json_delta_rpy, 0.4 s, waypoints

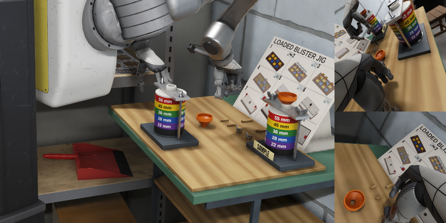R 683 -14 131, 0 0 -100, 99 15 0, 10, tips 17 32 122, 18 70 124, 7 46 79, -11 43 71. L 634 263 85, 1 0 -100, -13 99 0, 64, tips 12 -11 134, 25 -91 136, 7 -91 135, -11 -92 131. Base. Camera -668 -1013 685, 69 63 -34, 69 -72 6

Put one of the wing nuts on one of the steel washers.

{"right": {"position": {"x": 42.7, "y": -41.0, "z": -61.7}, "rotation": {"roll": 0.3, "pitch": -0.1, "yaw": 3.3}, "thumb": {"thumb_x": 0.0, "thumb_y": 0.6, "thumb_z": 0.0}, "index": {"index_x": -0.2, "index_y": -0.7, "index_z": -0.2}, "middle": {"middle_x": -0.1, "middle_y": 0.2, "middle_z": 0.4}, "ring": {"ring_x": 0.0, "ring_y": 0.0, "ring_z": -0.7}}, "left": {"position": {"x": 0.0, "y": 0.3, "z": -0.1}, "thumb": {"thumb_x": 0.4, "thumb_y": 0.3, "thumb_z": 0.0}, "index": {"index_x": 0.0, "index_y": -0.2, "index_z": 0.0}, "middle": {"middle_x": 0.0, "middle_y": -0.2, "middle_z": 0.0}, "ring": {"ring_x": 0.1, "ring_y": -0.6, "ring_z": 0.0}}, "base": {"forward": -0.1, "left": -0.1, "turn_left": 0.0}}
